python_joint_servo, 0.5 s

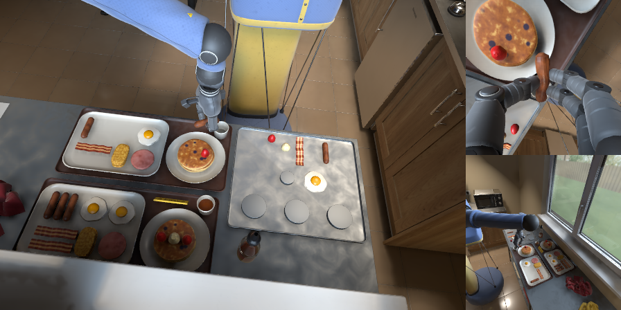R joints 102 48 -120 132 -73 0 -29, 503 -262 129, -14 -4 -99, -93 -34 15, 10, tips 0 -17 176, 15 17 177, -15 15 177. Torso joints 750. Base. Camera 1115 -228 938, -51 6 -86, -1 100 7
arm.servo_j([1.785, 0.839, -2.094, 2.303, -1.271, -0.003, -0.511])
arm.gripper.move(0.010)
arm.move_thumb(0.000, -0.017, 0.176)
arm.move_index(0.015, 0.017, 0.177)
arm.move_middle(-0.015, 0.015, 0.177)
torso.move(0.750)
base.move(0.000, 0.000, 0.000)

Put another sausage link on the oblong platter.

arm.servo_j([1.884, 0.952, -2.243, 2.247, -1.362, 0.013, -1.059])
arm.gripper.move(0.000)
arm.move_thumb(0.000, -0.014, 0.175)
arm.move_index(0.015, 0.014, 0.177)
arm.move_middle(-0.015, 0.013, 0.177)
